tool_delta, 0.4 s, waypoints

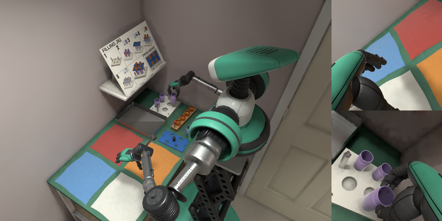R 71 1136 1318, 0 100 -2, -82 1 58, 31, tips 15 23 124, 24 69 125, 7 68 125, -10 42 56, -22 42 51. L -165 1069 704, 1 100 0, 86 0 -51, 96, tips 15 12 123, 21 -106 124, 4 -106 125, -13 -107 122, -28 -104 102. Base. Camera 1273, 1 70 71, 100 -1 0

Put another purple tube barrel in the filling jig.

R492536523499500500486t501514497i499493498m500493498r500500501l501499501 L500500500 B500500500
